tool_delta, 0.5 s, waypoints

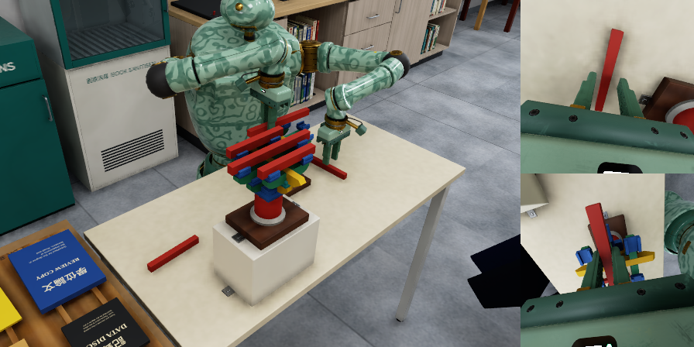R 42 607 1102, -1 100 0, -64 -1 77, 15. L 251 794 1232, 0 100 0, -71 0 -70, 34. Base. Camera 1642, 2 57 82, 100 -3 0

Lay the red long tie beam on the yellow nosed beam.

R479499525501499495485 L500501500 B500500500
